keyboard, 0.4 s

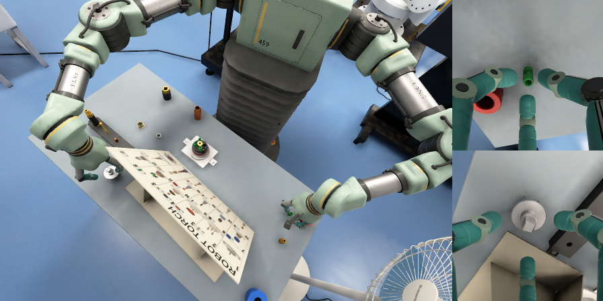R -299 654 226, 0 100 0, 60 0 80, 59, tips 0 -38 147, 33 19 146, -33 19 146. L 320 715 110, 0 100 0, -91 0 42, 25, tips 0 20 147, 18 -10 147, -18 -10 146. Base. Camera 744, 11 90 42, 99 -12 0

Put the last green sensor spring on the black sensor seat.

R> x1 L> x10 thumb 0 -5 0 index -4 2 0 middle 3 1 0
